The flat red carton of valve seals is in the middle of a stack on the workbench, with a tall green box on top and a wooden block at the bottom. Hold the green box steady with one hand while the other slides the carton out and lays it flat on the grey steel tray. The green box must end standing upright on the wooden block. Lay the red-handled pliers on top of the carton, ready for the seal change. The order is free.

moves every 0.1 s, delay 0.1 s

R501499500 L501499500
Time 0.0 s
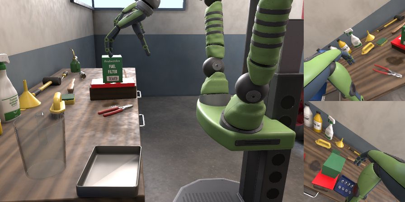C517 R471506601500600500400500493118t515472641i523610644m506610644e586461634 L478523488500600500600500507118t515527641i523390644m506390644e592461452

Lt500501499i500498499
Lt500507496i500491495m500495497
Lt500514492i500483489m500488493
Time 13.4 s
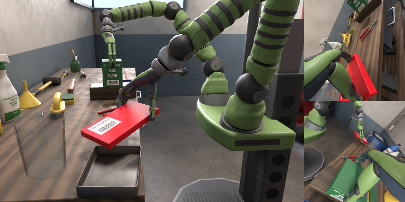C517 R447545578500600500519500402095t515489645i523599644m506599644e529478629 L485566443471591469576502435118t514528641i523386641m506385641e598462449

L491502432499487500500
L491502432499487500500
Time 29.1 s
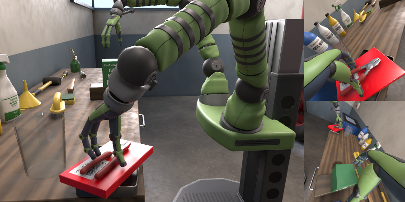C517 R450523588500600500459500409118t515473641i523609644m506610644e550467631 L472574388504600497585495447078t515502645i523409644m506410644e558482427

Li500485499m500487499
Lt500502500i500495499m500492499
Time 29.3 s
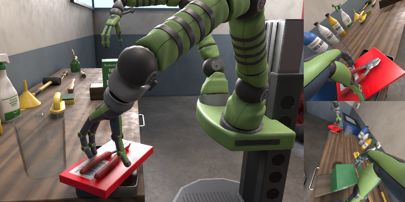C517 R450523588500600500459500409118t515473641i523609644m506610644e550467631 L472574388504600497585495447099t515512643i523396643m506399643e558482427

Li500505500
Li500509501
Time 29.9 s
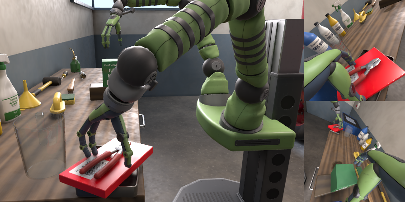C517 R450523588500600500459500409118t515473641i523609644m506610644e550467631 L472574388504600497584495447100t515513643i523404644m506394643e558482427

Lt500499500m500506500
Lt500503498m500505500
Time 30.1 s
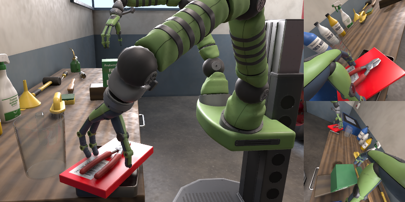C517 R450523588500600500459500409118t515473641i523609644m506610644e550467631 L472574388504600497584495447099t515515643i523405644m506396644e558482427

Lt500499500m500504500
Lt499504499m500503501
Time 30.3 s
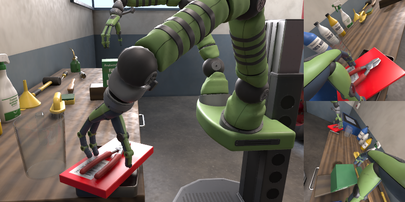C517 R450523588500600500459500409118t515473641i523609644m506610644e550467631 L472575388504600497585495447098t515515642i523406644m506399643e558482427

Lt500498501
Lt500502499
Lt500497500
Lt500503499
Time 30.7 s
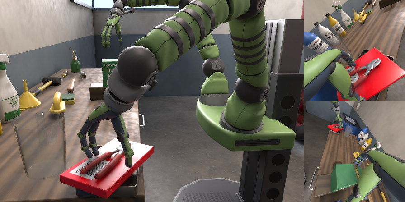C517 R450523588500600500459500409118t515473641i523609644m506610644e550467631 L472574388504600497585495447098t515516642i523406644m506400644e558482427

Lt500498501m501501500
Lt500503500
Lt500497501
Lt500502499m500500501
Lt500498500
Lt500503499m500499500
Lt500498501
Lt500502500
Lt500497501
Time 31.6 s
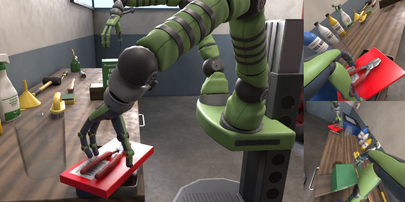C517 R450523588500600500459500409118t515473641i523609644m506610644e550467631 L472574387504600497585495447098t515516642i523406644m506400644e558482427

Lt500502499m499499500
Lt500498500
Lt500503499
Lt500498501m500499501
Lt500502500
Lt500497501
Lt500502499
Lt500498500m500498500
Lt500503499
Lt500498501
Lt500502499
Lt500497501
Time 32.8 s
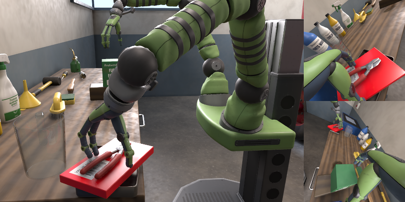C517 R450523588500600500459500409118t515473641i523609644m506610644e550467631 L472574388504600497584495447099t515516642i523406644m506400644e558482427

Lt500502499
Lt500498501m500498500
Lt500502499
Lt500498501
Lt500502499
Lt500498501
Lt500501499
L501495501t500498501m500498501
L501489501t500502499
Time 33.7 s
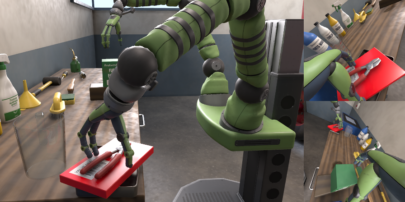C517 R450523588500600500459500409118t515473641i523609644m506610644e550467631 L472574388504600497585495447098t515515642i523406644m506399643e558482427

L501479501t500498501
L502469501t500502499m500503499
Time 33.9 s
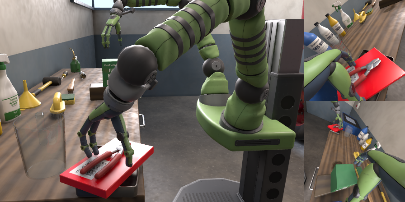C517 R450523588500600500459500409118t515473641i523609644m506610644e550467631 L472574388504600497584495447099t515515642i523406644m506397644e558482427

L506462504500499500500t500505501i500491500m500495499
L513458508500496500500t501510500i500486500m500488498
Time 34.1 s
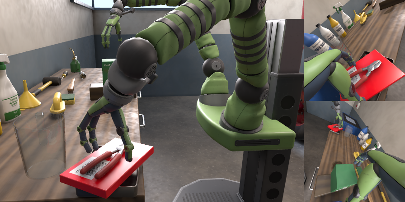C517 R450523588500600500459500409118t515473641i523609644m506610644e550467631 L472569388504600497584495447099t515515642i523406644m506398644e559480428

L521456514500493500500t501509499i500486500
L529454519500490500500i500492500m500494499
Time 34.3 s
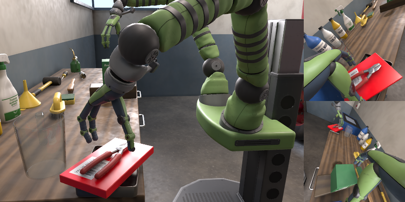C517 R450523588500600500459500409118t515473641i523609644m506610644e550467631 L474563389504600497585495448111t515521643i523398644m506393643e562478430

L534453523500489500500t500504499m500501501
L537453525500488500500m500503501
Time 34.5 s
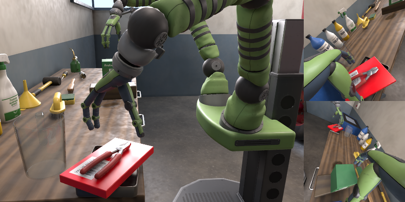C517 R450523588500600500459500409118t515473641i523609644m506610644e550467631 L478555391505600497588495453118t515525642i523391644m506386642e568473434

L537453526500488500500
L537453525500488500500
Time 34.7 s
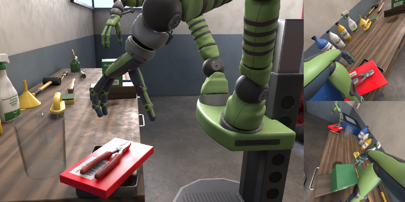C517 R450523588500600500459500409118t515473641i523609644m506610644e550467631 L484547395505600498591495459118t515528641i523390644m506388643e577468438

L537453525501489500500
L536455524501489500500
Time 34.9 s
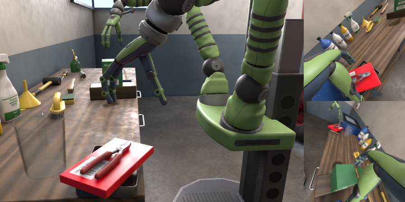C517 R450523588500600500459500409118t515473641i523609644m506610644e550467631 L490539400505600498594495465118t515528641i523390644m506389643e586465443

L531461521501490500500
L524470516500492499500
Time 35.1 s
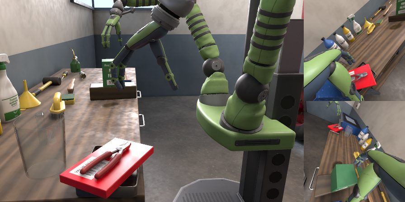C517 R450523588500600500459500409118t515473641i523609644m506610644e550467631 L496532404504600498596495472118t515528641i523390644m506389643e594463447

L515480510500495499500
L508490505
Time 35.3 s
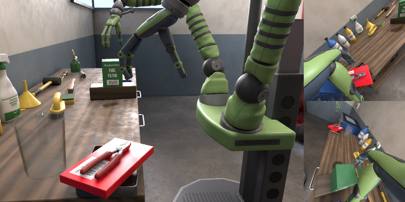C517 R450523588500600500459500409118t515473641i523609644m506610644e550467631 L501526407505600499597495477118t515528641i523390644m506389643e600462450

L504496502
hold
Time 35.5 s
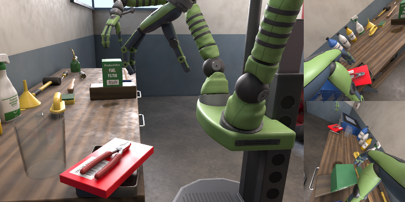C517 R450523588500600500459500409118t515473641i523609644m506610644e550467631 L502524408505600499598495479118t515528641i523390644m506389643e602461452

hold
hold
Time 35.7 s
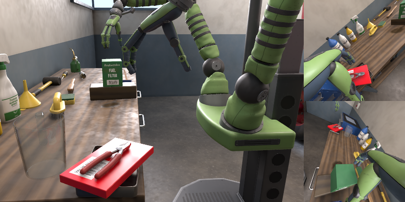C517 R450523588500600500459500409118t515473641i523609644m506610644e550467631 L503524408505600499598494479118t515528641i523390644m506389643e603461452

hold
hold
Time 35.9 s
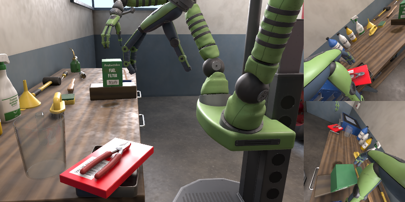C517 R450523588500600500459500409118t515473641i523609644m506610644e550467631 L503524408505600499598494479118t515528641i523390644m506389643e603461452

L501499501
hold
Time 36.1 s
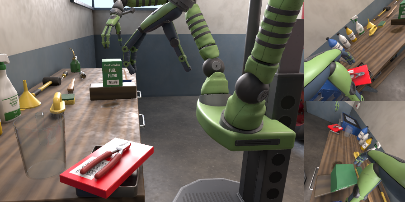C517 R450523588500600500459500409118t515473641i523609644m506610644e550467631 L503524408506600499598494479118t515528641i523390644m506389643e603461452

hold
hold
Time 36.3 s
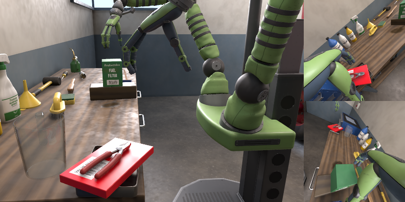C517 R450523588500600500459500409118t515473641i523609644m506610644e550467631 L503524408506600499598494479118t515528641i523390644m506389643e603461452

done
